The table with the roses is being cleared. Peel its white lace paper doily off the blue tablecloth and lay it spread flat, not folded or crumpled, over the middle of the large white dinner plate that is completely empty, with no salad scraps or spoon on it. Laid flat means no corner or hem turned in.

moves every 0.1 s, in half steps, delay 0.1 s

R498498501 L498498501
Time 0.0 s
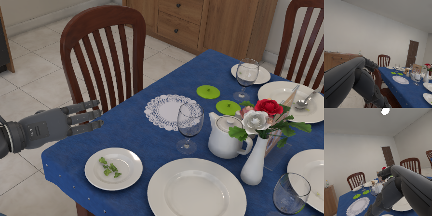C538 R457630407533542584591460485096t517487622i529606624m506607625r482607621e357607329 L356627495578557474447538424096t517513622i529394624m506393625r482393621e229622489

R510500517496500500500t500506502i499494501m500494500r501494500
R527502542486500498500t500511502i499489501m500488500r501488500
R541504567479500497500t500511501i499489501m500488500r501488500 L500498500
R550506580474500497500t500512500i499488500m500488500r501489500
R554508585472500498500t500510500i499488500m500488500r501488500
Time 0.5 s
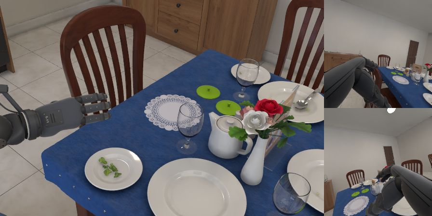C538 R466632420534553578590457491077t517500624i528593625m506594625r483594621e362623346 L356627495578557474447538424096t517513622i529394624m506393625r482393621e229622489

R555508587472500498500t500511500i499489500m500488500r501488500
R553506588474500497500t500513500i499489500m500488500r501488500e571540588
R552506586474500497500t500502500i500499500m500501500r500495500e577524576
R554506585471500496500t500510499i500495499m500498499r500495500e574516584
R553506588471500496500t499500500i500497500m500497500e571510592
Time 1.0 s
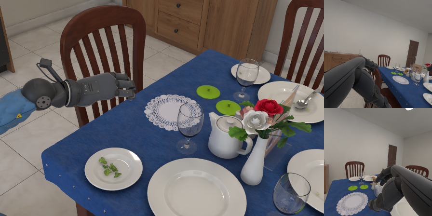C538 R482635444535571561589454503054t517512624i527581625m506584625r484580621e381634372 L356627495578557474447538424096t517513622i529394624m506393625r482393621e229622489

R553506588472500498500t500503500i500495500m500495500r500497500
R552508586472500498500t500502500m500495500
R552506586473500495500t501510499i500495500m500498500
R553506588473500495500t502522496i499489498m500495499
R552508588474500497500t500503500i500498500m500499500
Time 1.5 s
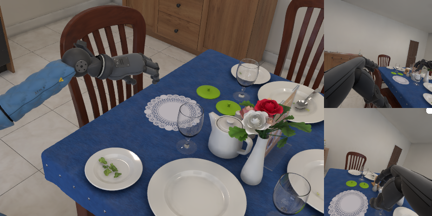C538 R497638468537584540587454515034t517524623i526572624m506577624r485577621e400631398 L356627495578557474447538424096t517513622i529394624m506393625r482393621e229622489

R552510588474500497500t499494501i500504500e559456589
R552510588474500497500t499488502e569442578
R552508586474500497500e566432581
R546508573477500498500e552428584
R537506562481500498500
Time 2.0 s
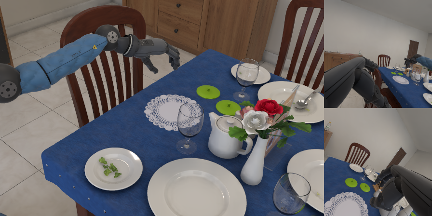C538 R512642491539590518586457526042t517518624i526576624m506576624r485577621e416614421 L356627495578557474447538424096t517513622i529394624m506393625r482393621e228622488

R520502541490498498500
R504500518497498499500
R498502501500500500500
hold
hold
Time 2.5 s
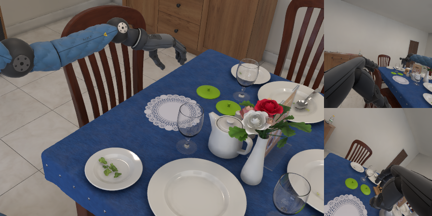C538 R515643496540591513586458529042t517517624i526576624m506576624r485577621e419607428 L356627495578557474447538424096t517513622i529394624m506393625r482393621e228622488

R497502499 L499504498e502508495
R498514496e498516505 L499516498e504524480
R498530496e496534506 L497528499e504540471
R497542499e497544508 L499540498e505548469
R497552499e497546508 L499550498e505550469
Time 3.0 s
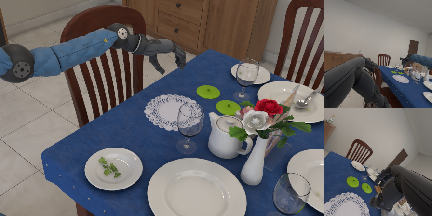C538 R515651497540591513586458529042t517517624i526576624m506576624r485577621e418614429 L356636495578557474447538424096t517513622i529394623m506393625r482393621e229629482

R499544498e498546505 L498546501e505546478
R499540498e500546504 L497540499e504544485
R497534499e500546504 L499536498e506544488
R496536497e498546505 L499538498e506542488
R499536498e498544505 L499536498e505540487
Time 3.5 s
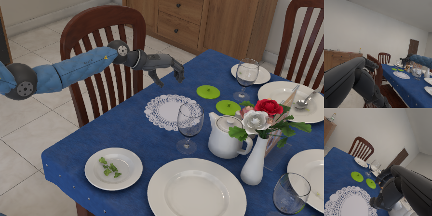C538 R515663496540591513586458529042t517517624i526576624m506576624r485577621e417628430 L356648495578557474447538424096t517513622i529394623m506393625r482393621e230641477

R499532498e500544504 L497534499e505540487
R497530499e498546505 L497534499e505540487
R497526499e496546506 L498528496e506542486
R497514499e497538508 L499514498e507536488
R499498498 Le506518490
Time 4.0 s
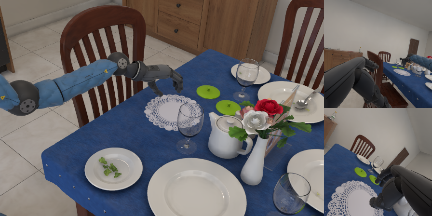C538 R515671497540591513586458529042t517517624i526576624m506576624r485577621e416641431 L356655495578557474447538424096t517513622i529394623m506393625r482393621e231652473

hold
hold
hold
hold
R504520500e510494497
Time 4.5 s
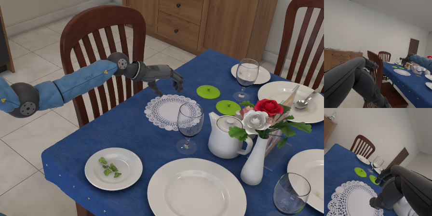C538 R516670497540591514586458529042t517517624i526576624m506576624r485577621e417641431 L356655495578557474447538424096t517513622i529394623m506393625r482393621e231652472

R510544502e521486497
R513554500
R514550502
R510542502
R507532501
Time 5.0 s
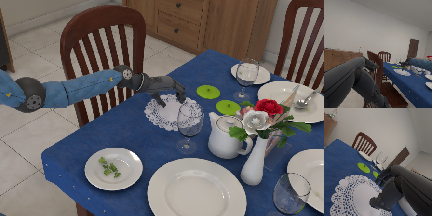C538 R519684497540591513586458529042t517517624i526576624m506576624r485577621e421635433 L356655495578557474447538424096t517513622i529394623m506393625r482393621e231652472

R504522500
R502512499
hold
hold
hold
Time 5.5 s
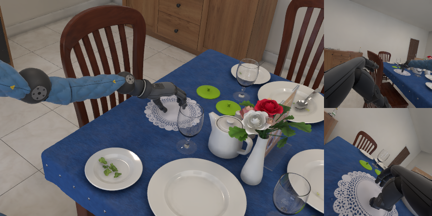C538 R520688498540591514586458529042t517517624i526576624m506576624r485577621e424631435 L356655495578557474447538424096t517513622i529394623m506393625r482393621e231652472

hold
hold
R496500497
R496502497
R496504497
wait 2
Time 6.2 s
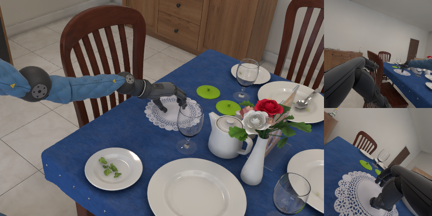C538 R520688498540591514586458529042t516518624i526576624m506576624r485577621e424630435 L356655495578557474447538424096t517513622i529394623m506393625r482393621e231652472

R496502495t501498500
R486502494500502500500
R473502491
R460500486499504498500
R449500482499506498500t500496500
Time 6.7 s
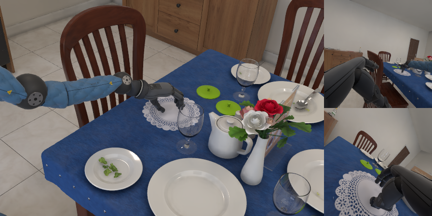C538 R514688496541591512586458527040t517519623i526576624m506576624r485577621e419639432 L356655495578557474447538424096t517513622i529394623m506393625r482393621e231652472

R436502482500506500500t500495500
R427504477500508500500
R420504476500508500500t499495501
R417504476500508500500
R417506476498508501500t499494501
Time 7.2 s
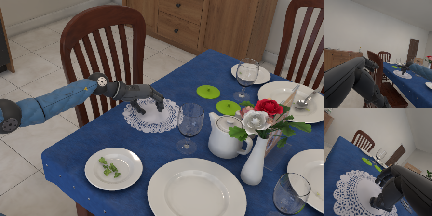C538 R496688491542590511588457522041t517519623i526576624m506576624r485577621e400653424 L356655495578557474447538424096t517513622i529394623m506393625r482393621e231652472

R419506475498508501500
R419506475498508501500t499492501
R422506476498508501500
R430506478498508501500t499491501
R438508481498508501500
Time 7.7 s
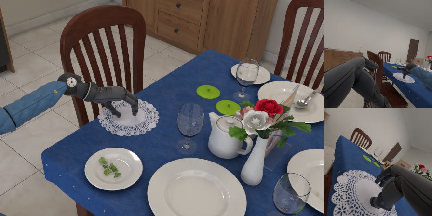C538 R474688485542590507589457515040t517519624i526576624m506576624r485577621e382660419 L356655495578557474447538424096t517513622i529394623m506393625r482393621e231652472

R451508486t499490500e465508483 L499498498
R465506488498504501500
R480506490t499489500e492504488
hold
hold
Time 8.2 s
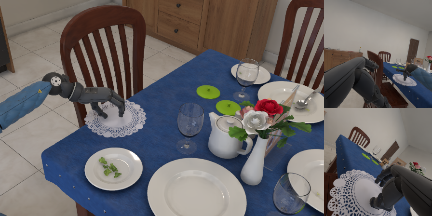C538 R468688484542590506589457513041t517518623i526576624m506576624r485577621e376661417 L356655495578557474447538424096t517513622i529394623m506393625r482393621e231652472

R498508496501500502500t499489500
hold
Rt499489501
R499496498500500500500
R499486498e512502492
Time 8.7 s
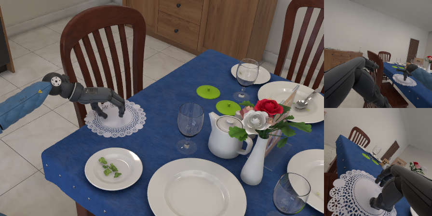C538 R469687484542591506590458512045t517515624i526576624m506576624r485577621e377661417 L356655495578557474447538424096t517513622i529394623m506393625r482393621e231652472

R494478496t499492500e521504483
R480470496499502494500t500501500e511504477
R464468499500502487500t501507499e500504473
R440478500501504479500t501508499e496508460
R419494502502506472500e499510452
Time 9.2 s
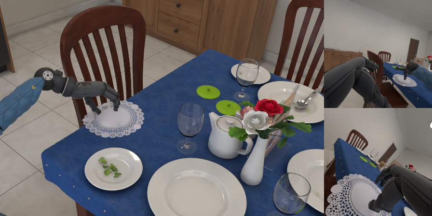C538 R461681484550586505586450511046t517514623i526576624m506576624r485577621e378663409 L356655495578557474447538424096t517513622i529394623m506393625r482393621e231652472

R410500501502508468500t500503500e506506457
R408504502502508468500e513502472
R414512501502508468500e514500491
R425526501502510468500e511498510
R452548501502512472500e510494531
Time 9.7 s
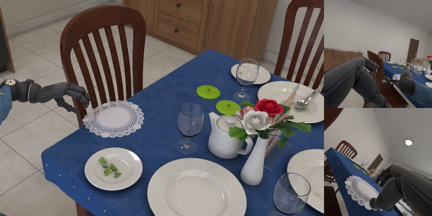C538 R436685484576565502565424502043t517517623i526576624m506576624r485577621e381664403 L356655495578557474447538424096t517513622i529394623m506393625r482393621e231652472

R479570499499514476500e499492549
R515558499498510483500
R551526500500506491500
R562504499
R550498498
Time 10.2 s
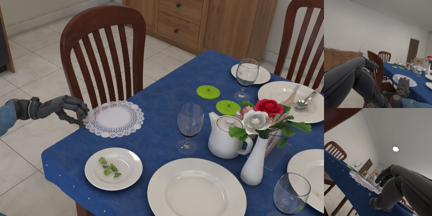C538 R444695484583555496555417498043t517517623i526576624m506576624r485577621e385662413 L356655495578557474447538424096t517513622i529394623m506393625r482393621e231652472

R530496497
hold
hold
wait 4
R499496498
hold
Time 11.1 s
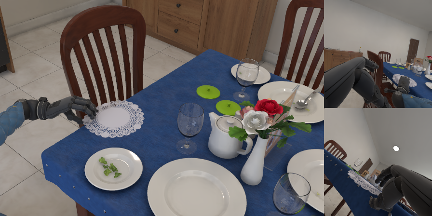C538 R448695484583556496556417498043t517517623i526576624m506576624r485577621e386661413 L356655495578557474447538424096t517513622i529394623m506393625r482393621e231652472

hold
R499492498t500501500m500499500r500499500
R497486499t500505500i500496500m500495500r500495500
R495482498
R495482498i500496500m500495500r500495500
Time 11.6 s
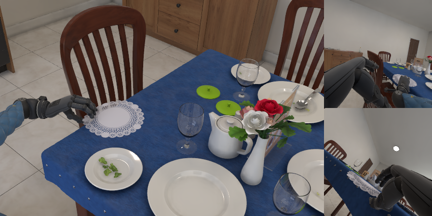C538 R448693484583556496556417498039t517519623i526575624m506574624r485574621e386661412 L356655495578557474447538424096t517513622i529394623m506393625r482393621e231652472

R496484500t500504500i500496500m500495500r500495500
R497486499t500504500i500496500m500496500r500495500
R497486499i500496500m500495500r500494500
R497488499t500504500i500496500m500495500r500494500
R497490499t500504500i500496500r500494500
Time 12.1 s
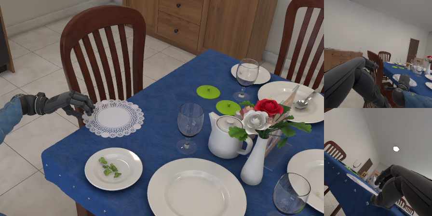C538 R447689484583556496556417498027t517524624i525569624m506567624r486566621e386662411 L356655495578557474447538424096t517513622i529394623m506393625r482393621e231652472

R497490499t500504500i500496500m500495500r501494500
R497492499t500504500i500496500m500495500r501494500
R499492498t500504500i500496500m500495500r501494500
Rt500505500i500496500m500495500r501494500
R499494498t500505500i500496500m500495500r501494500
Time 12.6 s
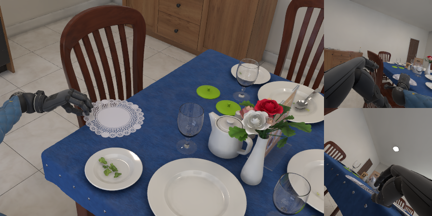C538 R446687484583556496556417498014t517530624i525563624m506559624r487557621e386662410 L356655495578557474447538424096t517513622i529394623m506393625r482393621e231652472

R497494499t500505500i500496500m500495500r501494500
R497492499t500505500i500496500m500495500r501494499
R500486500t500505500i500496500m500495500r500495499
R499476498t500505500i500495500m500495500
R501464497t500505500i500495500m500495500r500498500
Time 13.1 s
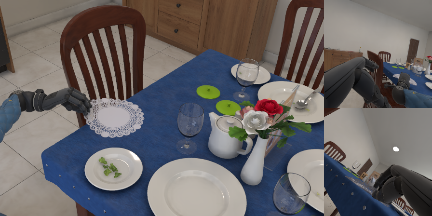C538 R446685484583556496556417498000t517537624i524557625m506552625r487549621e386662409 L356655495578557474447538424096t517513622i529394623m506393625r482393621e231652472

R503454496t500505500i500495500m500496500
R507442492t500507499i499494499
R512434488501500497500t500504499i499493499
R518432482t500507498i500496499m500496498
R524434480500500496500t501511497i500495498
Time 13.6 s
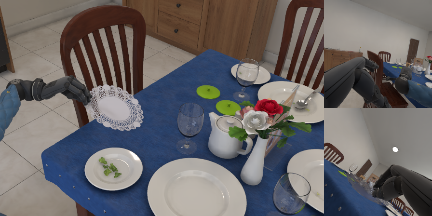C538 R448671483583555497555417498000t517537625i524553626m506550626r487547621e389662405 L356655495578557474447538424096t517513622i529394623m506393625r482393621e231652472

R522442481500500496500m500496498e530494483
R519454484e536492487
R511474490501500497500e523494493
hold
hold
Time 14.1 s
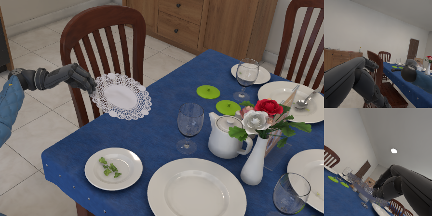C538 R453659479585553497553415498000t517538625i524553625m506550626r487547621e395661402 L356655495578557474447538424096t517513622i529394623m506393625r482393621e231652472

hold
hold
hold
hold
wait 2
R501498493
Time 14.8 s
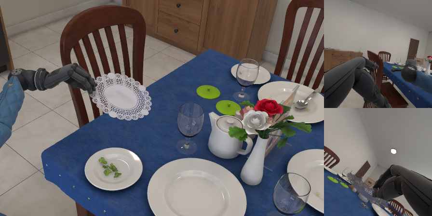C538 R453659479585553497553415498000t517538625i524553625m506550626r487547621e395661402 L356655495578557474447538424096t517513622i529394623m506393625r482393621e231652472

R509498473500502500500
R518498449499506498500
R524500426499508498500
R531500412499508498500
R534500406499510498500
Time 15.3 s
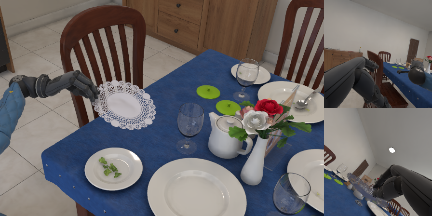C538 R459660464585552492552415496000t517538625i524553625m506550626r487547621e397660390 L356655495578557474447538424096t517513622i529394623m506393625r482393621e231652472

R534500406501510497500e517486430
R533500407501510497500e519482429
R534500406499510498500
R538500408499512498500
R544500412499512498500
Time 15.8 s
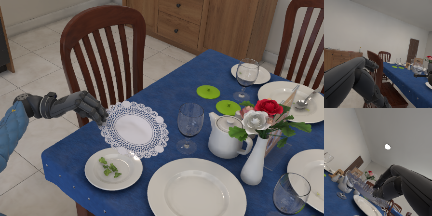C538 R469661438585551484550414491000t517538625i524553625m506550626r487547621e401655370 L356655495578557474447538424096t517513622i529394623m506393625r482393621e231652472

R558502423500512500500
R571504435501514502500e526476476
R581506447502514504500e532480493
R590506457502514504500e533488509
R593506462500514504500e535490517
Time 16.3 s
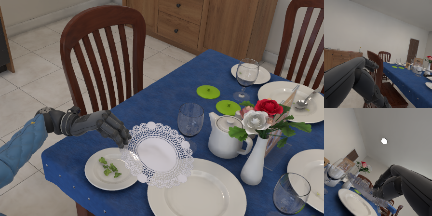C538 R490663420581553474550415484000t517538625i524553625m506550626r487547621e407650364 L356655495578557474447538424096t517513622i529394623m506393625r482393621e231652472

R590506465501514506500e535490521
R585508465503512505500e535490526
R579514466502512504500e531492527
R561524475502508504500
R541532484501506502500
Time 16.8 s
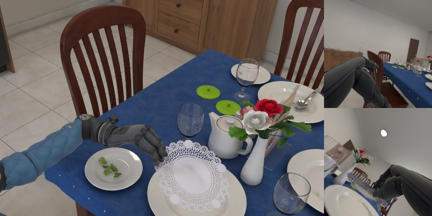C538 R513667411575557466552418477000t517538625i524553625m506550626r487547621e416647371 L356655495578557474447538424096t517513622i529394623m506393625r482393621e231652472

R522538491
R509542496500502500500
R501540497
R500534500
R498518501
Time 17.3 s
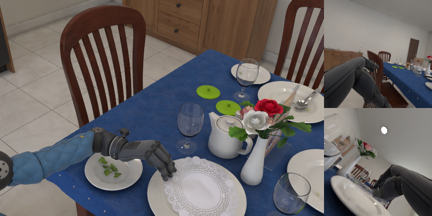C538 R517679409574557465551418476000t517538625i524553625m506550626r487547621e416649377 L356655495578557474447538424096t517513622i529394623m506393625r482393621e231652472

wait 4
R497496499
hold
hold
R503494496505500511500t500506498i500498499m500499499r500504501
R508492494510500520500t500492500i501511501m500512500r499515502
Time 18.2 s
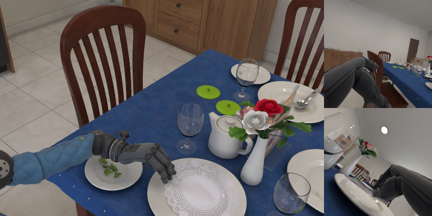C538 R517680409572560465554420474000t517538625i524554625m506550626r487548621e416649377 L356655495578557474447538424096t517513622i529394623m506393625r482393621e231652472

R513490494511498523500t500476500i502523501m500528500r497531501
R513494494513498527500t500471499i502526500m500531500r497533500
R512494492513500527500t500477499i502518499m500519499r498521499
R510494493511500523500i501512498m500512498r499510499e516486492
R507496497510500520500m500505499r500504499
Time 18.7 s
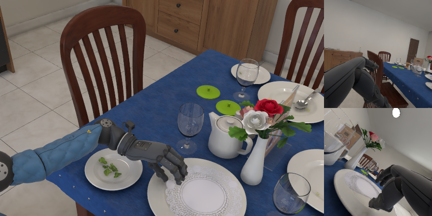C538 R520680408554580474573440466056t517510624i527582625m506582625r484583622e419646374 L356655495578557474447538424096t517513622i529394623m506393625r482393621e231652472

R500496500509500518500r500502499
R489494505506500513500
R479494508504500509500
R471492509503500507500
R469486513
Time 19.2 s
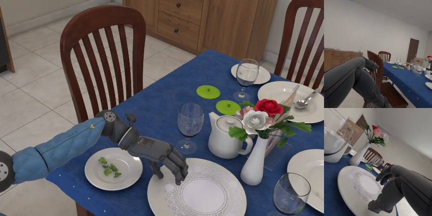C538 R516679410545587479578450464059t517509624i527584624m506584625r484584621e419646372 L356655495578557474447538424096t517513622i529394623m506393625r482393621e231652472

R465476515501500502500
R461466516
R460450517499500498500
R460436517e501496493
R460426517498502496500e506494495
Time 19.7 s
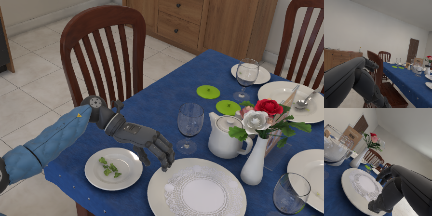C538 R505666415546586479578449464059t517509624i527584624m506584625r484584621e417647370 L356655495578557474447538424096t517513622i529394623m506393625r482393621e231652472

R458426518e507496501
R464434517499500498500
R471446514499500498500
R483468506499500498500
hold
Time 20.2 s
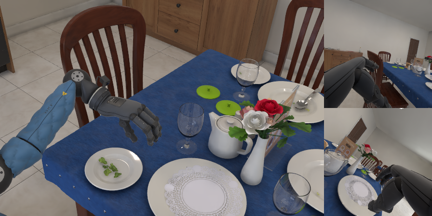C538 R498653418548585478577448464059t517509624i527584624m506584625r484584621e418646371 L356655495578557474447538424096t517513622i529394623m506393625r482393621e231653472

hold
hold
hold
hold
hold
